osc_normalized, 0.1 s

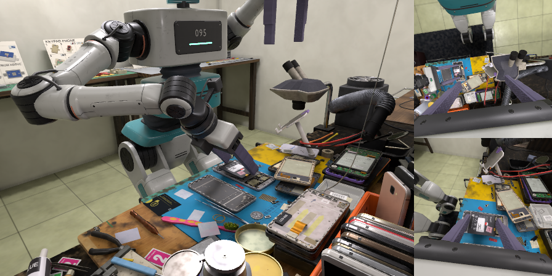R 447 -166 35, 1 67 -75, 100 -3 -1, 76. L 441 18 316, 0 0 -100, 0 100 0, 128. Camera 843 -653 341, -67 65 -36, 70 71 -3

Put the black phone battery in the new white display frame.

[-0.002, 0.007, -0.001, 0.000, 0.000, 0.000, -0.14, 0.000, 0.000, 0.000, 0.000, 0.000, 0.000, -1.00]
